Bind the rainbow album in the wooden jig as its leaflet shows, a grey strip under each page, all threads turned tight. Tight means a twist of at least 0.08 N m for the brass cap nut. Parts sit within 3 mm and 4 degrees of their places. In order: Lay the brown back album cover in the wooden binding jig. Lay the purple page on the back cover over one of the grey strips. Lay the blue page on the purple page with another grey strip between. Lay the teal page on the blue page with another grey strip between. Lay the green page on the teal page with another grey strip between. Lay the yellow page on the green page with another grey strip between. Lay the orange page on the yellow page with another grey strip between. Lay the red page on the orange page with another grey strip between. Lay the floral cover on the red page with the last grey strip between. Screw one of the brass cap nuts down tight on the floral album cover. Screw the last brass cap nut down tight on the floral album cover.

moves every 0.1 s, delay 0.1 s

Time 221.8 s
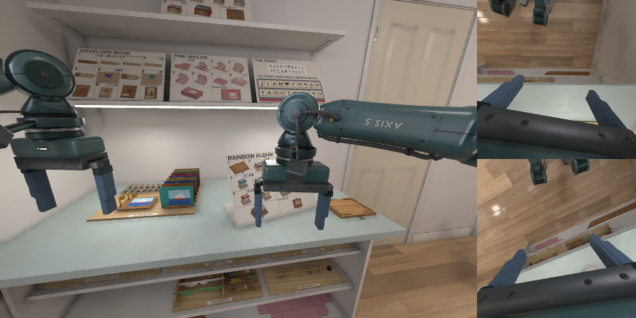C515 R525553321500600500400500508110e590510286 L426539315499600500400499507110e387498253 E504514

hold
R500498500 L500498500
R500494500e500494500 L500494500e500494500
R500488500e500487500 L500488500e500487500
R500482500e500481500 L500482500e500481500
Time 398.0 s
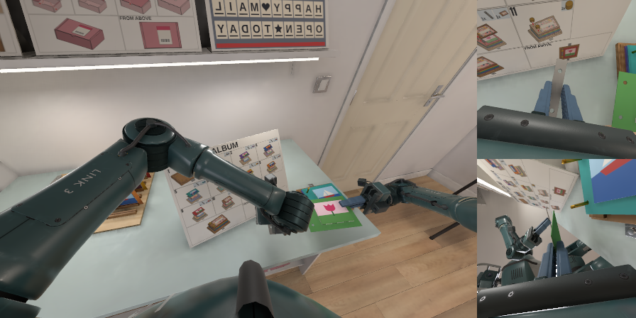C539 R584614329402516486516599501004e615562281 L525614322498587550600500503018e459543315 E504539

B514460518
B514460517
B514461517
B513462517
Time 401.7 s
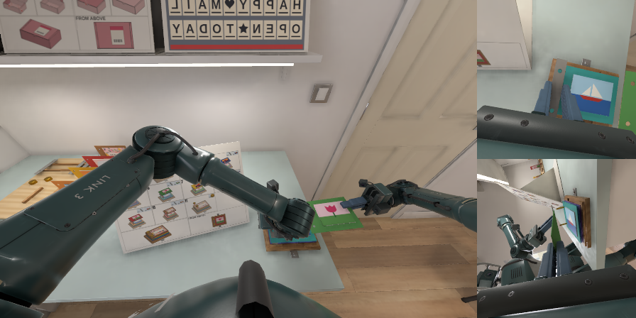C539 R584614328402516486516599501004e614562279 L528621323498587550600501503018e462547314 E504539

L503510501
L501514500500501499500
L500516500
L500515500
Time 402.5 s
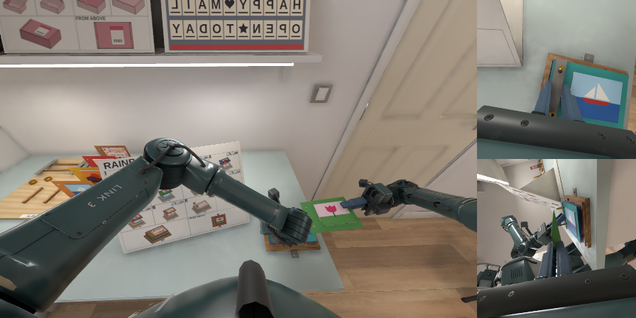C539 R584614328402516486516599501004e614562279 L529630323499587550600500502018e463553313 E504539

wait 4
L500500500500500500510
L500500500500500500506
hold
hold
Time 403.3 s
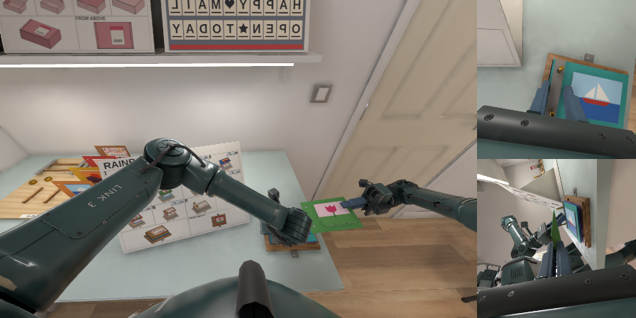C539 R584614328402516486516599501004e614562279 L529630323499587550600500502024e463553313 E504539

L500497500
L500491500
R496500500 L499484498
R487501499 L499477495
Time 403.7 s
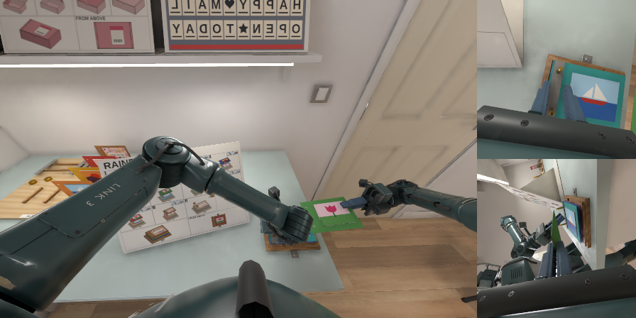C539 R584614328402516486516599501004e614562278 L529626323499587550600500502024e462551313 E504539

R474503499 L497473487
R459504500499500500500 L495474476e501484501
R454504500 L493479470
R461503499 L494485472
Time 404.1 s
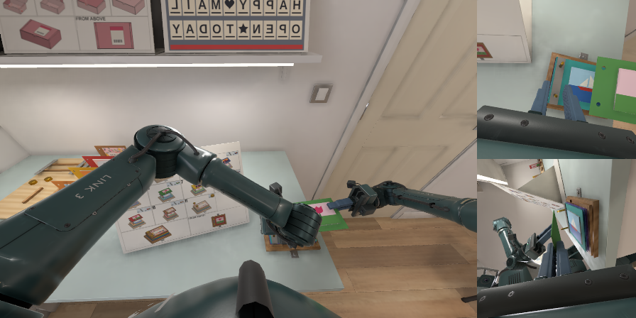C539 R569615328402516486516599500004e616559278 L527616314499587550600499502024e462545314 E504539

R475503499 L496491479500500501500
R488502500 L498495488
R496501500
R499500500
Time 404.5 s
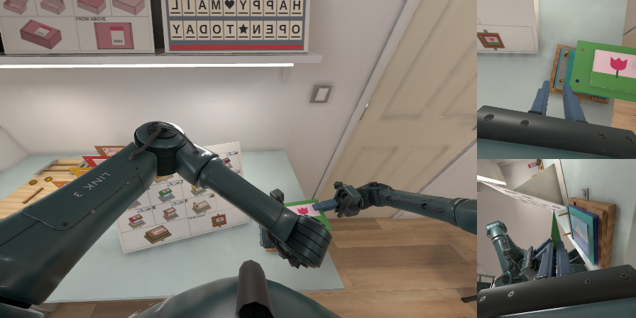C539 R562616328402516486516599500004e616559278 L526613308499587550600500502024e463544314 E504539

L500500500
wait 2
R496501500
R492502499
R487504498500499500500
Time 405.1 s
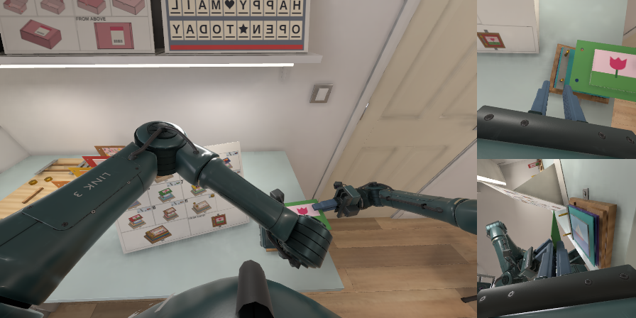C539 R561616327402516486516599500004e616559278 L526613308499587550600500502024e463544314 E504539

R485506498
R487508499
R493509500
R498512500e494505505
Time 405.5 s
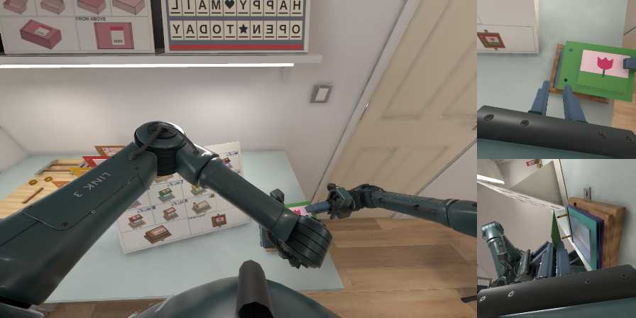C539 R555619327402516485516599500004e614561279 L526613308499587550600500502024e463544314 E504539

R500515499
R500514500
R500512500
R500506500
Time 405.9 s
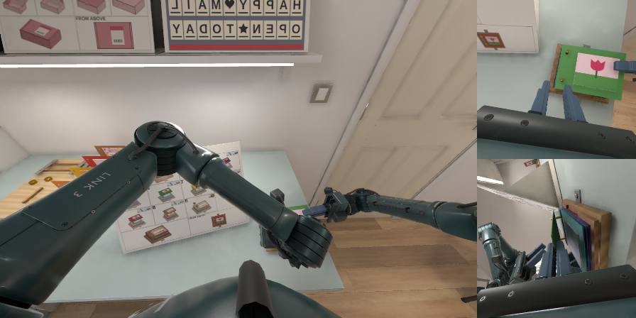C539 R555625327402516485516599500004e612564281 L526613308499587550600500502024e463544314 E504539

hold
hold
hold
R500500500500500500519
hold
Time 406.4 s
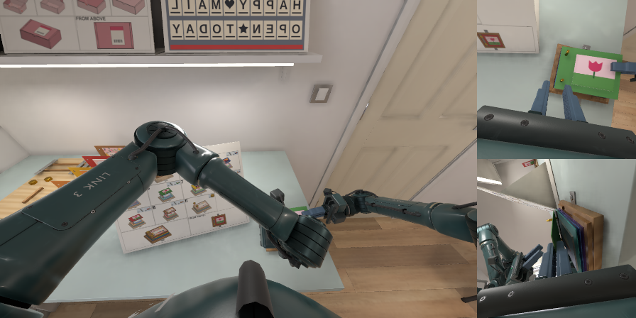C539 R555626327402516485516599500004e611565281 L526613308499587550600500502024e463544314 E504539

hold
hold
hold
hold
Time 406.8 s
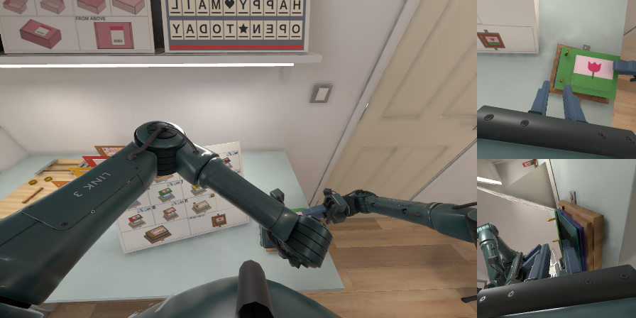C539 R555626327402516485516599500023e611565281 L526613308499587550600500502024e463544314 E504539

R503500501 L497499500500502500500
R507500501 L493497500499505501500
R513500502 L486493500497509503492
R519500503 L479489500496514504500
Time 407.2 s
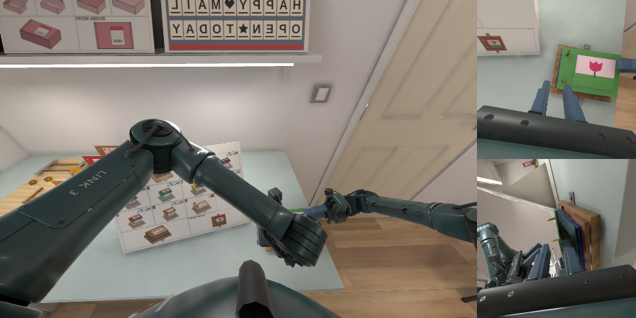C539 R558626327402516485516599500023e611565281 L523611308500588548600502495019e459542315 E504539

R522498503 L474487500495517505500
R522496503 L472487500494518505500
R518492502 L472487500494518505500
R510485501501500500500 L472487500495518505500e463481498
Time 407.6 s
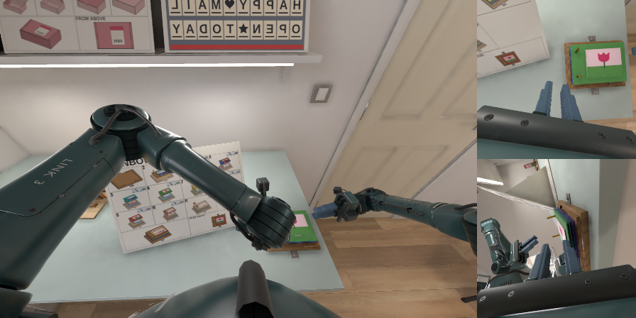C539 R567624328402516485516599500023e611566280 L512606308506591541595508469016e443535316 E504539

R500478498504499500500 L472486499495518505500
R491474494507498500500e516475492 L472486499494518506500
R483472490511496499497e518474487 L474487499495517505500
R475471486515495499500e518475484 L477489499495515504500
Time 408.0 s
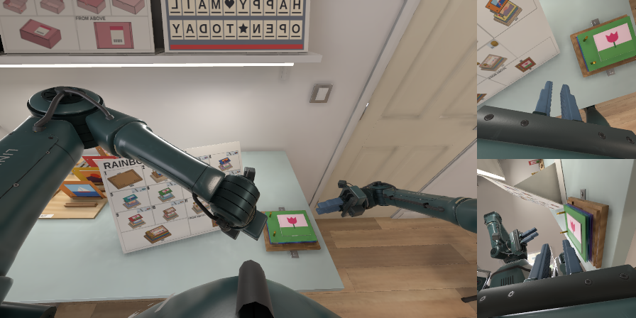C539 R565615327403517485516598508023e616559278 L501600308508594534584512447016e431529315 E504539

R471470484518494499500 L482492500496511503500
R469469483519494500500 L489495500498507502500
R469469483519494500500 L495498500
R469469483519494499500 L499499500500501501500
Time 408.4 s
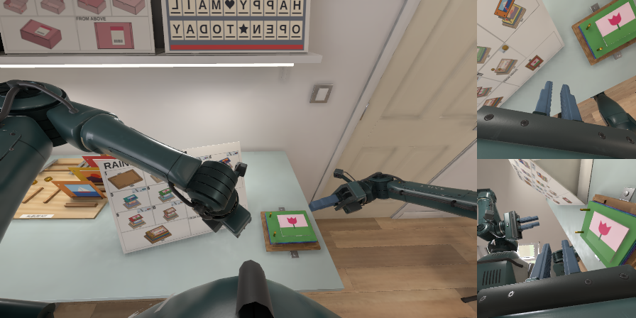C539 R551600319405524482515591538020e624548269 L495598308509595529575512435016e419526311 E504539

R469470483518493499500
R468469484518493500500
R470471485517494500500
R475475486515495499500e503488497
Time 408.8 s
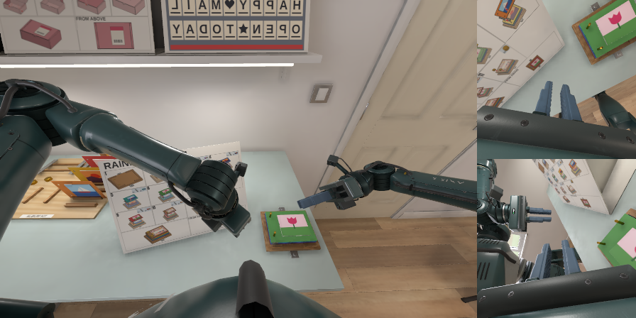C539 R537588312407530480512577562020e626543265 L495597308508595529575513435016e420526311 E504539

R482482490511496499500e501489498
R489489494507498500500
R494494497
hold
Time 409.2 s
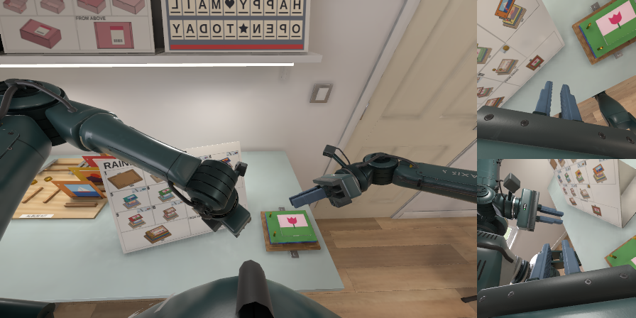C539 R532582309408533480510570571020e627540264 L495597308508595529575513435016e420526311 E504539

hold
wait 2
B500502500
B500505500
B499508499
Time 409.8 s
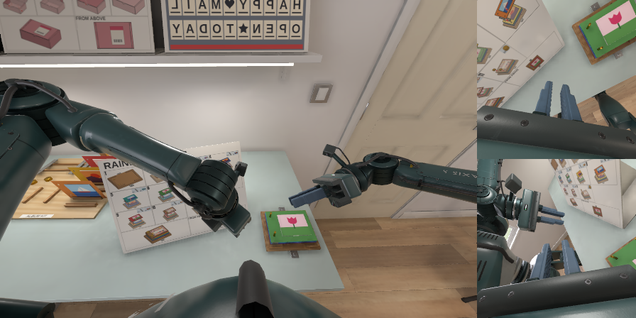C539 R531582309408533480510570571020e627540265 L494597308508595529575513435016e420526311 E504539

B499510499
B499512498
B498514498
B498517498
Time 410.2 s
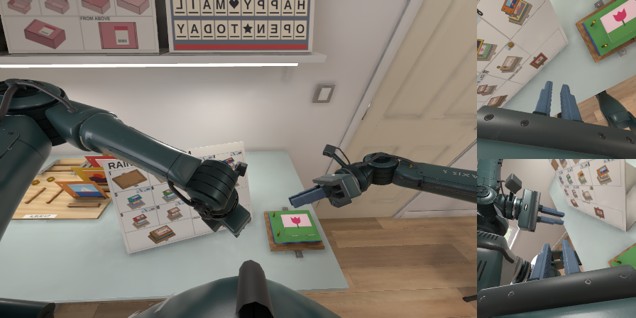C539 R531582309408533480510570571020e626540264 L495597308508595529575513435016e419526311 E504539

B498519498
B498522498
B498524498
B498525497
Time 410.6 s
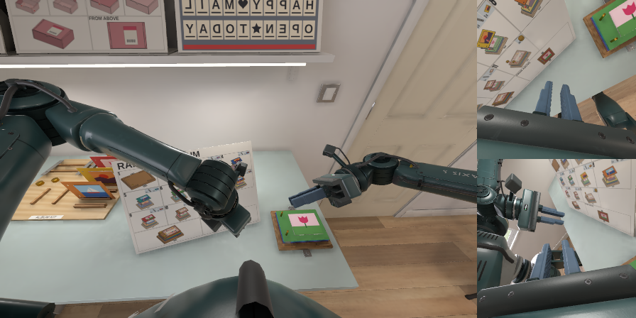C539 R531582309408533480510570571020e625540264 L494597308508595529575513435016e418526311 E504539

B497527497
B497529497
B497531497
B497533496
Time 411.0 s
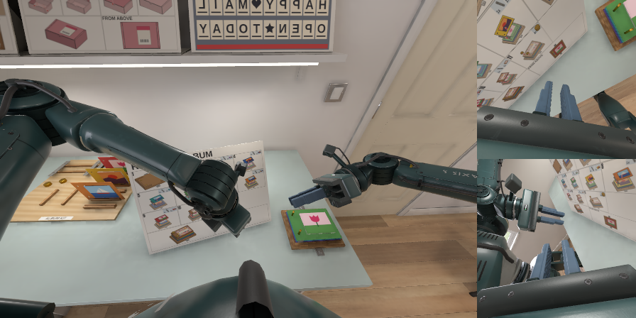C539 R531582309408533480510570571020e625540264 L495597308508595529575513435016e418526312 E504539

B496534496
B496535496
B496537496
B497538496
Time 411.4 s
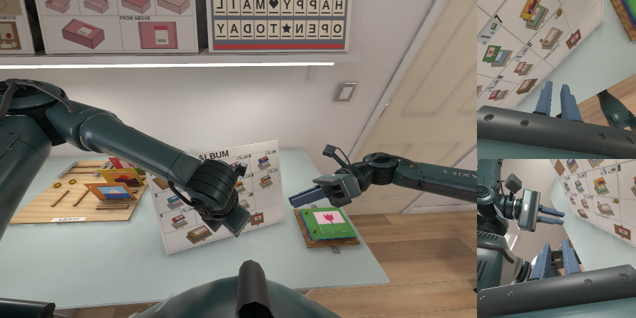C539 R531582309408533480510570571020e625540264 L495597308508595529575513435016e418526312 E504539

B496539496
B496539496
L500500500 B496540495
B496541495
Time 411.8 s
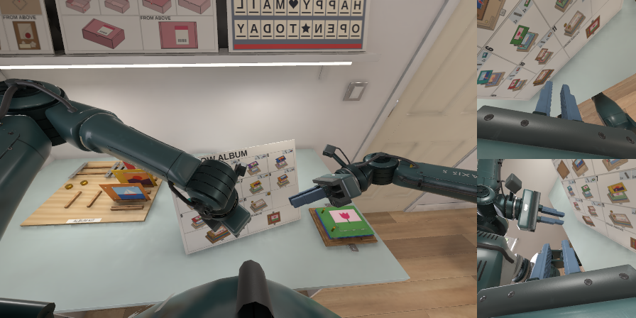C539 R531582309408533480510570571020e625540264 L495597308508595529575513435016e418526312 E504539

B496541495
B496541496
B496541496
B496541496
